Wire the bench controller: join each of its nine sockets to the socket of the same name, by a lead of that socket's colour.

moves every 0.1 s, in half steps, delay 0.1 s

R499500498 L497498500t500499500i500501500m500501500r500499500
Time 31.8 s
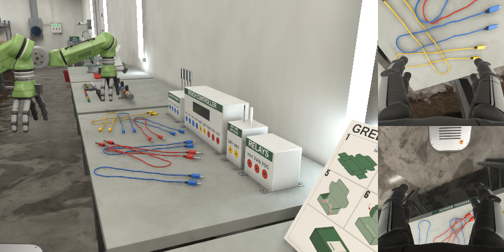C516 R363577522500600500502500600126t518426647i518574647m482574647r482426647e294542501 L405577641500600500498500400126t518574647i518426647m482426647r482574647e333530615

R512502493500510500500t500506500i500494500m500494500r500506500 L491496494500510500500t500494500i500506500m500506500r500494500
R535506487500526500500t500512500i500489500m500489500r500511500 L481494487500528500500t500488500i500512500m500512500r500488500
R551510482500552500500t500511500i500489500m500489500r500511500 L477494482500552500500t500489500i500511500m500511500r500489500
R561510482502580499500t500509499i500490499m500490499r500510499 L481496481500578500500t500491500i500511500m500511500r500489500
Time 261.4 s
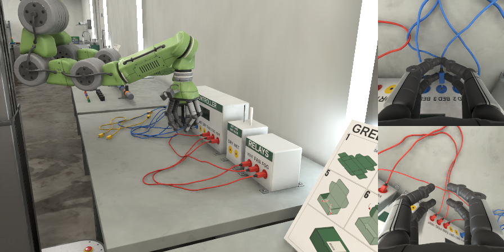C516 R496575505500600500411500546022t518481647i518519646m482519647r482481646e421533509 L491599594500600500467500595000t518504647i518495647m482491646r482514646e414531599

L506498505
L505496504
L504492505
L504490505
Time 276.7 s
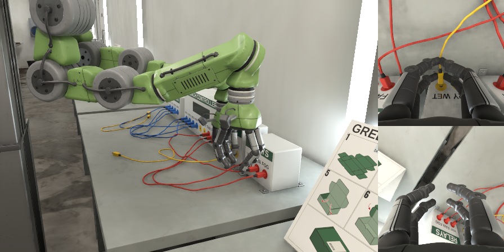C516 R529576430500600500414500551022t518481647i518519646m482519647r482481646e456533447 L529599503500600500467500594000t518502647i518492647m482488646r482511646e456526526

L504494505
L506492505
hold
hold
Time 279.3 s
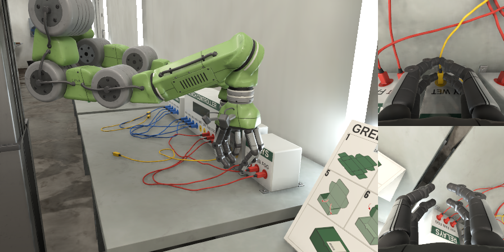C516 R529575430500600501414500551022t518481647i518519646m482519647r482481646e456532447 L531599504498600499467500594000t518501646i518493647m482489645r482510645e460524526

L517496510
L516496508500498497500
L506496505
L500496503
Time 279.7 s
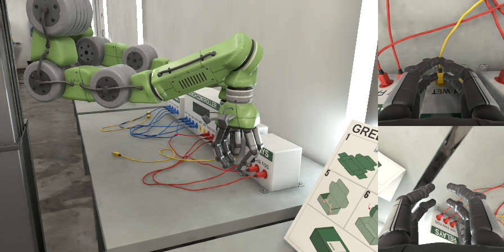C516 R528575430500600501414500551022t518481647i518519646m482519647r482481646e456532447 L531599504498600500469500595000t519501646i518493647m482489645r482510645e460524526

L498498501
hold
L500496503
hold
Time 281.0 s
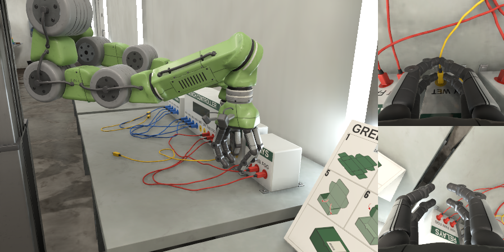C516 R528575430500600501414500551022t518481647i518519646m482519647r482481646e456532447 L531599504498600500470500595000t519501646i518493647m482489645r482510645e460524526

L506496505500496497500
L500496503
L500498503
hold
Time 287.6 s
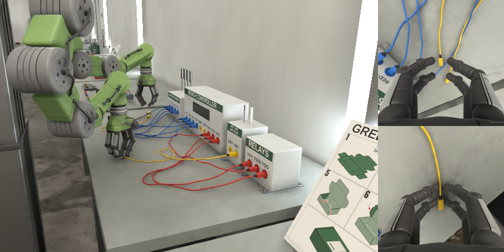C516 R439608527500600499442500419007t518490647i518512647m482513647r482485647e425555451 L446591660500600500403500524022t519519647i518481647m482481647r482519647e412537591

Rt500505500i500495500m500500499r500499500
Rt500505500i500495500m500500499r500499500
Rt500506500i500494500
Rt500507499i500493499
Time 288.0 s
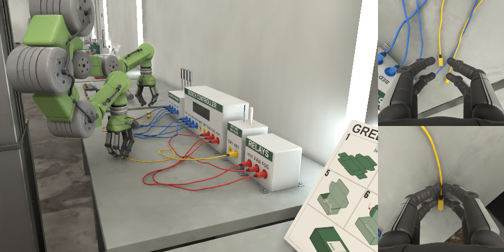C516 R439608527500600500441500419000t518493648i518509648m482513647r482485647e425555451 L446591660500600500403500524022t518519647i518481647m482481647r482519647e412537591

R499500496t500504499i500492499
R499494496t500511495i500485494m500489496r500512496
R506472501t500519490i500475486m500478490r500523490
R514446509502506499500t500526485i500467479m500470484r500531484
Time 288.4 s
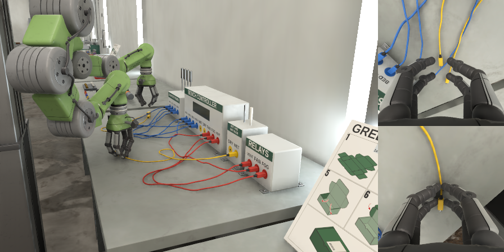C516 R439607526500600499441500419000t518494649i518508649m482512646r482487647e425554451 L446591660500600500403500524022t518519647i518481647m482481647r482519647e412537591

R531434522502534499500
R549436533500564500500t500523486
R561456547500580500500
R569480554500586500500
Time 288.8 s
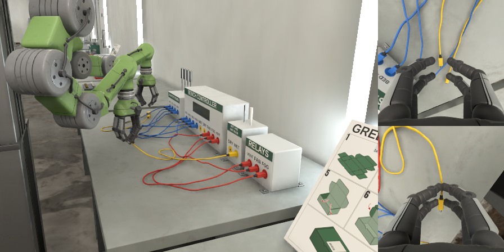C516 R447594532500600500419500441000t518496647i518507648m482511646r482488646e427551458 L446591660500600500403500524022t518519647i518481647m482481647r482519647e412537591

R572494559500590500500
R572498561500590500500
R570500563502590499500
R572500564502590499500
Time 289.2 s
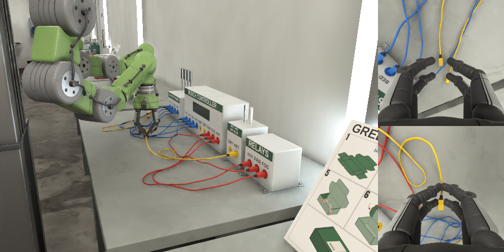C516 R462593546499600499400499503000t518496647i518507648m482511646r482488646e434551475 L446591660500600500403500524022t518519647i518481647m482481647r482519647e412537591

R571500567502590499500
R572500569500590497500
R575502569502590496500
R577506568503586498500
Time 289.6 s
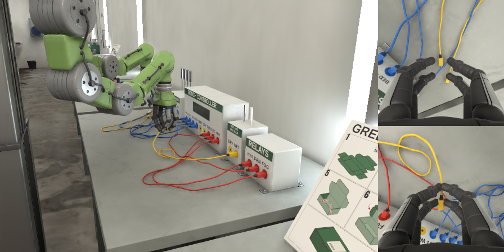C516 R478593560500600499424501564000t518496647i518507648m482511646r482488646e444550492 L446591660500600500403500524022t518519647i518481647m482481647r482519647e412537591

R574512560503574498500e548464559
R570518548503556498500
R555518532503532498500
R537516517
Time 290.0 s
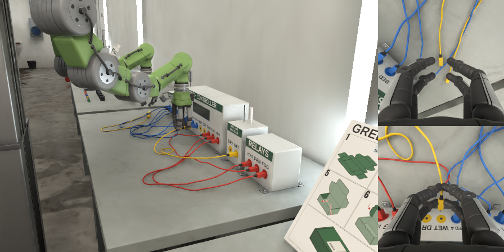C516 R494596572500600499463501593000t518496647i518507648m482511646r482488646e454543505 L446591660500600500403500524022t518519647i518481647m482481647r482519647e412536591

R518510507
R506504501
hold
hold
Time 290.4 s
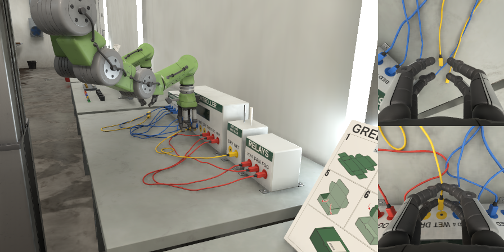C516 R498598574500600500465500594000t518496647i518507648m482511646r482488646e458540508 L446591660500600500403500524022t518519647i518481647m482481647r482519647e412536590

hold
hold
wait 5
R498496497t500522487
hold
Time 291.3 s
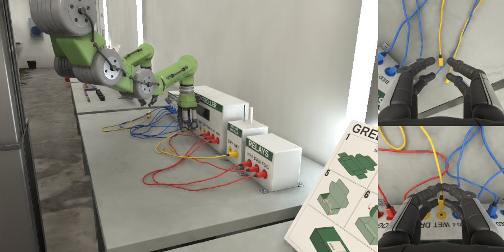C516 R498598574501600500464500593000t518497647i518507648m482511646r482488646e458541508 L446591660500600500403500524022t518519647i518481647m482481647r482519647e412536591

R498498497
hold
R499500496
R506500498500494500500
R513500501500490500500
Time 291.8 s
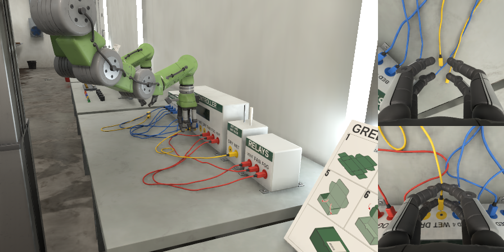C516 R498598574501600500464500593000t518497647i518507648m482511646r482488646e458541508 L446591660500600500403500524022t518519647i518481647m482481647r482519647e412536591

R514500502500492500500
R510498503
R508498501
R510494500
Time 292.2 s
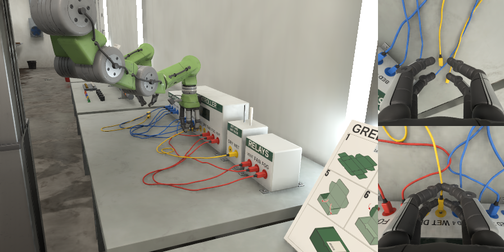C516 R501599575500600499460501592000t518497647i518507648m482511646r482488646e460539509 L446591660500600500403500524022t518519647i518481647m482481647r482519647e412536591

R506496498
hold
R503496498
hold
Rt500526484i500463475m500466480r500534480
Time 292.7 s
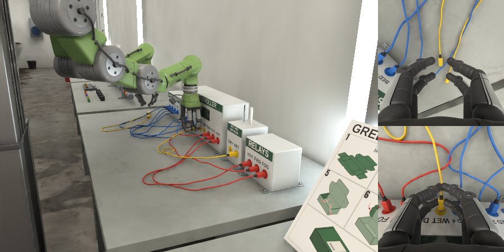C516 R502598575500600499460500591000t518497647i518507648m482511646r482488646e461537510 L446591660500600500403500524022t518519647i518481647m482481647r482519647e412536591

R503496498500500500500t500536473i500452458m500454464r500546464
Rt500537471i500450454m500452461r500548461
R504496499t500537470i500450453m500452460
R508496501
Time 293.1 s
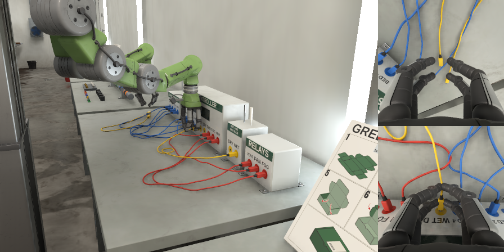C516 R502598575499600499460501591000t518497647i518507648m482511646r482489646e461537510 L446591660500600500403500524022t518519647i518481647m482481647r482519647e412536591

R517496503
R524496505
R521496505502500499500r500547461
hold
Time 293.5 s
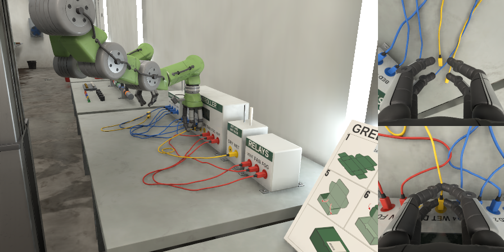C516 R503599576499600499460501591000t518497647i518507647m482511646r482489646e462535512 L446591660500600500403500524022t518519647i518481647m482481647r482519647e412536591

R506496498
R496496495
R496496495
R496496495
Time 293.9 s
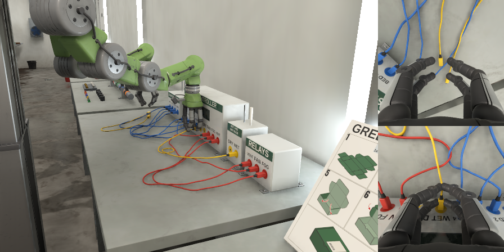C516 R503599576499600499459500591000t518497647i518507647m482511646r482489646e462535511 L446591660500600500403500524022t518519647i518481647m482481647r482519647e412536591

hold
hold
R498496497t500533475i500454460m500455466r500544466 L498512484500494500500t500504500i500496500m500496500r500504500
R500496497t500515488i500473481m500473484r500527484 L500526473500488500500
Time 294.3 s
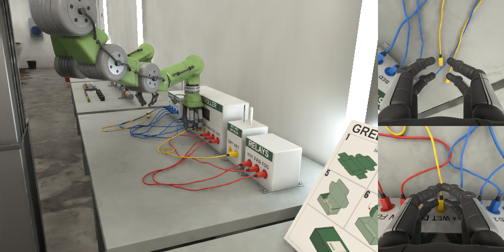C516 R503599576499600499459500591000t518497647i518507647m482511646r482489646e462536511 L446591660500600500403500524022t518519647i518481647m482481647r482519647e412536591

Rt500493498i500501496m500498498r500502498 L499530468500486500500
Rt500485500i500513499m500508500r500493500 L498524474500490500500
R499492498t500484502i500516501m500509501r500492501 L500514483
R496486495i500515502m500508501r500492501 L500504493500498500500
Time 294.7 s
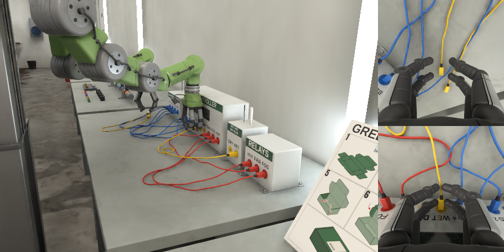C516 R503598576499600500460500591010t518486646i518512645m482515646r482485646e462536511 L446597654500600500401500516030t518523647i518477647m482477647r482523647e411540586

R480472483t500497501i500505501m500503501r500497501
R469456464t500501500i500499500
R479452426500494500500m500499500r500501500
R498458392500488500500
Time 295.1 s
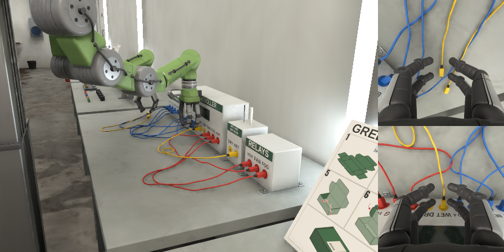C516 R500591571500600500459500591024t518481647i518520647m482520647r482480647e459539508 L447598654500600500401500515030t518523647i518477647m482477647r482523647e411540586

R517470374498484501500
R529480370498482501500
R536486370498478501500
R536488370498478501500
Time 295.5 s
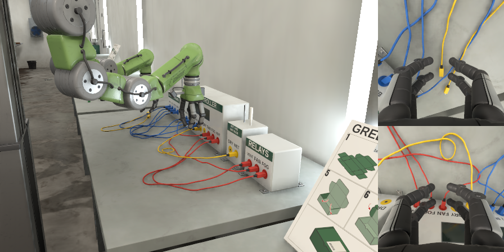C516 R504586546500600501449499586022t518481647i518519646m482520647r482481647e456545491 L446597654500600500401500515030t518523647i518477647m482477647r482523647e411540586

R535486371496478501500
R535486371497478500500
R536486370497478500500
R536486370497478500500
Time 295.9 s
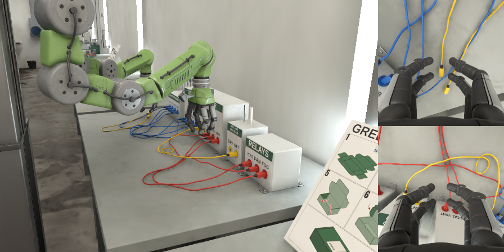C516 R511583519500600501435499576022t518481647i518519646m482520647r482481647e453545476 L446598654500600500401500515030t518523647i518477647m482477647r482523647e411540586

R536486370498478501500
R536486370498478501500
R536486370497478500500
R536486370497478500500
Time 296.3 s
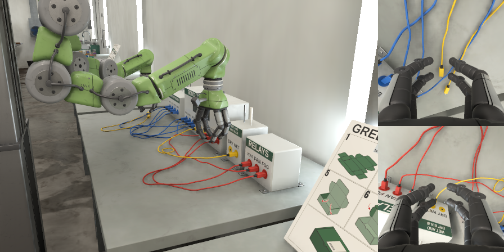C516 R519580492500600501424499565022t518481647i518519646m482520647r482481647e451542465 L446598654500600500401500515030t518523647i518477647m482477647r482523647e411540586

R536486370497478500500
R535488371499480498500e514472468 Le501502502
R534488376499480498500e521476467
R532488388499482498500e526480471 Le501502502
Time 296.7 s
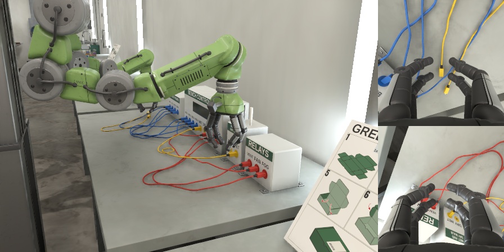C516 R527577466500600501415500553022t518481647i518519646m482520647r482481647e453537458 L446598654500600500401500515030t518523647i518477647m482477647r482523647e411540586

R526490410497486500500
R516492434497492500500
R507496462
hold
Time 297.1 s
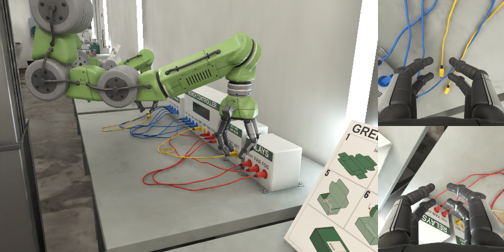C516 R532575449500600500411500545022t518481647i518519646m482520647r482481647e457533452 L447598654500600500401500515030t518523647i518477647m482477647r482523647e411541586

R497498500500500500500
hold
hold
hold
hold
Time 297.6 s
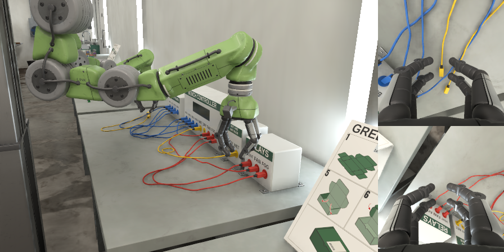C516 R532575448500600500411500545022t518481647i518519646m482520647r482481647e457533452 L446598654500600500401500515030t518523647i518477647m482477647r482523647e411541586

R499500498
R500500500
hold
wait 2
L496514495t500498499i500502499m500502499r500498499
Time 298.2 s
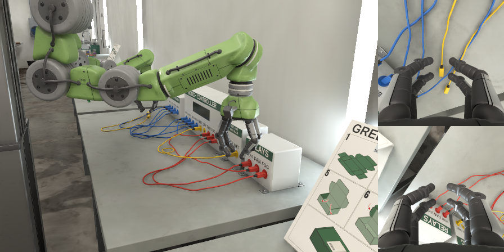C516 R532575449500600500411500545022t518481647i518519646m482520647r482481647e458533452 L446598654500600500401500515030t518523647i518477647m482477647r482523647e411541586

L494530495t500491497i500512496m500513496r500488496
L495538496t500498500i500502500m500502500r500498500
L498534497t500494499i500508498m500508498r500492498
L499528498t500503501i500497502m500496502r500503502
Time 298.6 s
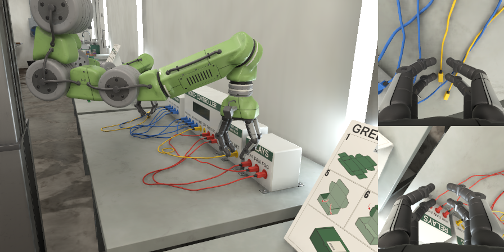C516 R532575449500600500411500545022t518481647i518519646m482520647r482481647e458533452 L446604653500600500401500515019t518518646i518483645m482483645r482517645e410543585

L500520503
L501510522
L504502536
Li500499500r500501500
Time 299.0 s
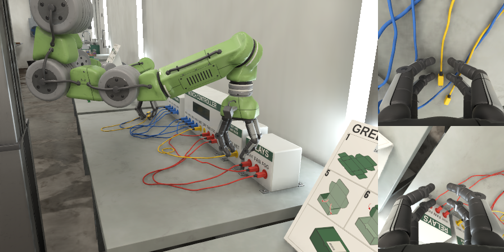C516 R532575449500600500411500545022t518481647i518519646m482520647r482481647e458533452 L446608657500600500401500515023t518520646i518481647m482481647r482519646e411544587

L498500501
L496500491
L496498491
R498500497 L498498494
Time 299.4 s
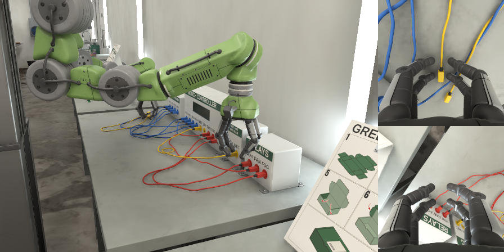C516 R532575449500600500411500545022t518481647i518519646m482520647r482481647e458533452 L447608658500600500401500515024t518520646i518480647m482480647r482519646e412543589

L499498496
hold
hold
hold
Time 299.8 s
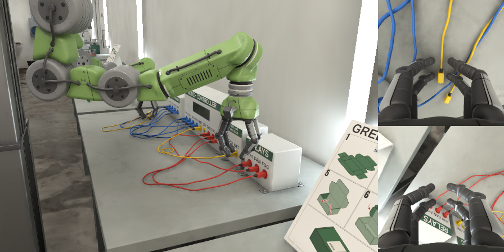C516 R532575449500600500411500545022t518481647i518519646m482520647r482481647e458533452 L447608657500600500401500515024t518520646i518480647m482480647r482520646e412543589

hold
Lt500496500i500505500m500505500r500495500
L499498496
Lt500496500i500505500m500505500
Lt500496500i500505500m500505500r500495500
L499498498t500496500i500505500m500505500r500495500
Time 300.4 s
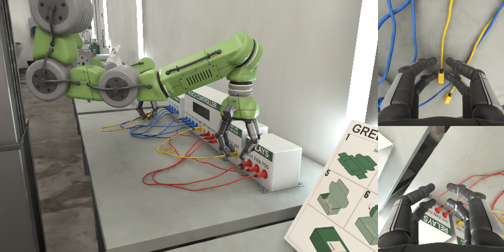C516 R532575449500600500411500545022t518481647i518519646m482520647r482481647e458533452 L447608657500600500401500515016t518516646i518485647m482485647r482515646e412543588

Lt500496500i500505500m500506500r500495500
Lt500496501i500505500m500501500r500501500
Lt500496500i500505500m500500499r500500499
Lt500495500i500505500r500500499
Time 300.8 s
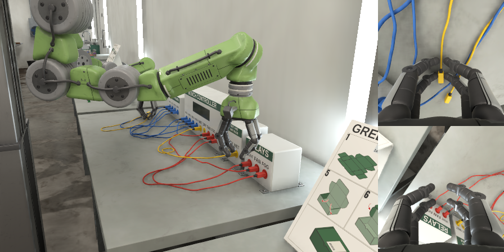C516 R532575449500600500411500545022t518481647i518519646m482520647r482481647e458533452 L447608657500600500401500515005t519511646i518490647m482487648r482514647e412543588

L499498498t500495500i500505500
Lt500495500i500506500
Lt500494499i500507499
L499496498t500492499
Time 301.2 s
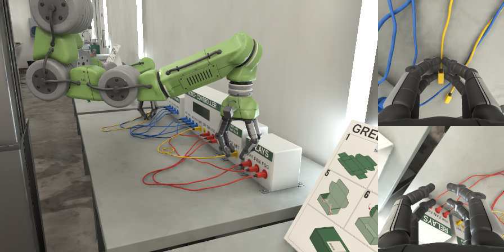C516 R532575449500600500411500545022t518481647i518519646m482520647r482481647e458533452 L447608657500600500401500515000t519508648i518493648m482486647r482514647e412543588

L498496497t500492496i500511495m500508497r500493497
L496494488t500484492i500523488m500519492r500481492
L495488476t500477487i500533480m500529486r500471486
L498464474502502499500t500476486i500534478m500529484r500470484
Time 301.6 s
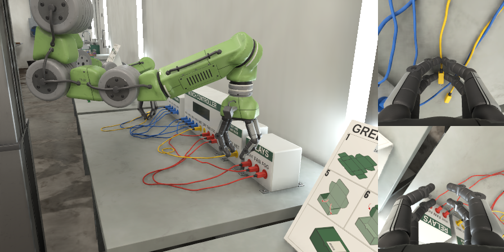C516 R532575449500600500411500545022t518481647i518519646m482520647r482481647e458533452 L446607656500600500401500515000t519507648i518494648m482489646r482513646e411543587

L502440472500504500500r500471485
L508430457500510500500i500533479
L511434437500518500500
L514448421498524501500
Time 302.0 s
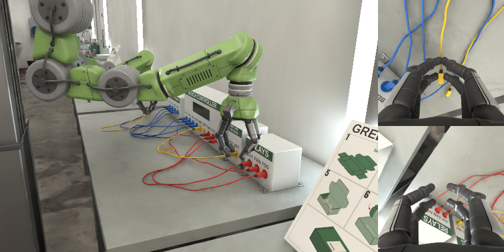C516 R532575449500600500411500545022t518481647i518519646m482520647r482481647e458533452 L447597650500600501402500519000t518507648i518495648m482489646r482512646e410542582

L517464411498526501500
L519478407498528501500
L522484405497528500500
L525488405497528500500
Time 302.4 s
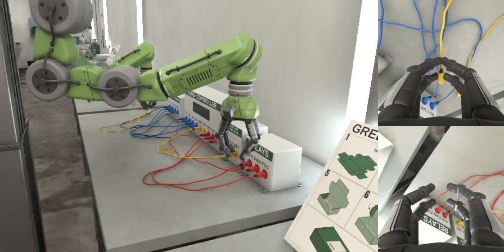C516 R532575449500600500411500545022t518481647i518519646m482520647r482481647e458533452 L451589632500600501407499536000t518507648i518495648m482489646r482512646e407541569

L529492407497526500500
L536496410498526501500
L540500412498528501500e495506469
L541502413497528500500e497508475
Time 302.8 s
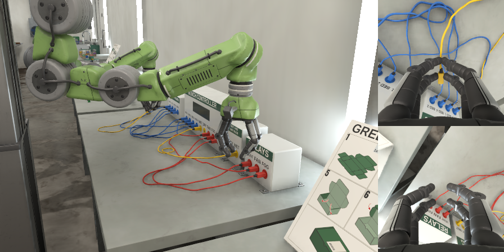C516 R532575448500600500411500545022t518481647i518519646m482520647r482481647e458533452 L457587612500600501416499554000t518507648i518495648m482489646r482512646e403541559

L544502414497526500500
L544502414499526498500
L544504414499528498500
L546506417497528500500
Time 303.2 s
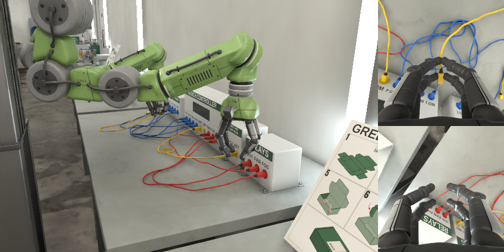C516 R532575449500600500411500545022t518481647i518519646m482520647r482481647e458533452 L466587594500600501428499569000t518507648i518495648m482489646r482512646e402542554

L548508420498526501500
L552510422499526498500
L556514424499526498500
L559516432499528498500
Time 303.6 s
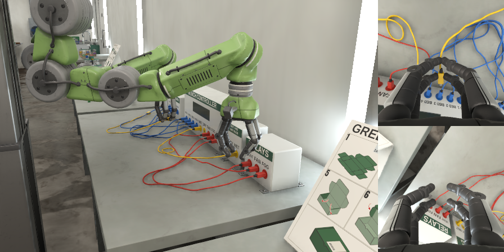C516 R532575448500600500411500545022t518481647i518519646m482520647r482481647e458533452 L477589577500600501443499582000t518507648i518495648m482489646r482512646e406542551

L564520438499526498500
L571526455499524498500
L574530476499518498500
L564524496499510498500
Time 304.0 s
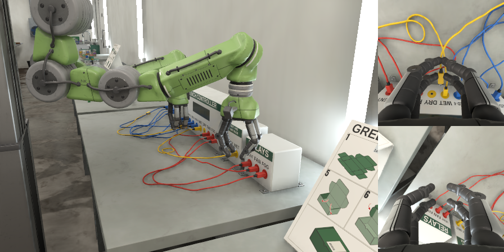C516 R532575448500600500411500545022t518481647i518519646m482520647r482481647e458533452 L491594564500600501460499592000t518507648i518495648m482489646r482512646e416543551

L545518507499504498500
L521510509
L505504506
hold
